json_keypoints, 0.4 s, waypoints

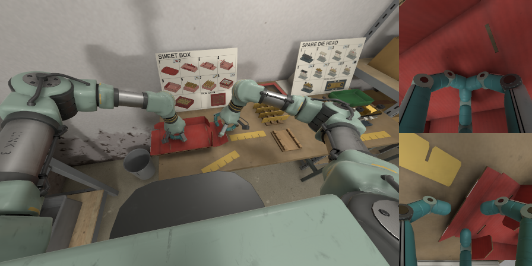R 485 -194 860, 0 25 -97, 0 97 25, 48, tips 0 -32 133, 28 16 133, -28 16 133. L 487 14 840, 1 -16 -99, -3 99 -16, 0, tips 0 7 131, 6 -2 131, -4 -2 131. Base. Head -10 53. Camera 95 -13 1394, 59 -10 -80, -17 -99 0
{"right": {"points": [485.0, -223.6, 975.9, 485.2, -226.8, 851.3, 485.1, -161.2, 868.0], "thumb": [0.0, -31.7, 132.7], "index": [27.7, 15.9, 132.8], "middle": [-27.5, 16.1, 132.6]}, "left": {"points": [485.9, 32.6, 958.8, 486.4, 23.4, 838.7, 487.1, 3.7, 841.9], "thumb": [0.0, 7.3, 130.5], "index": [6.4, -1.8, 131.4], "middle": [-4.0, -2.5, 131.2]}, "base": [0.0, 0.0, 0.000], "head": [-0.172, 0.929]}

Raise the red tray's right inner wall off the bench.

{"right": {"points": [486.6, -201.8, 981.9, 486.3, -207.3, 857.4, 486.2, -141.3, 872.9], "thumb": [0.0, -31.8, 132.7], "index": [27.8, 15.9, 132.7], "middle": [-27.6, 16.1, 132.5]}, "left": {"points": [485.9, 31.9, 947.0, 485.4, 31.3, 825.5, 486.6, -6.9, 831.8], "thumb": [0.0, -10.3, 117.8], "index": [-18.4, 11.3, 107.7], "middle": [18.8, 10.8, 108.7]}, "base": [0.0, 0.5, 0.000]}
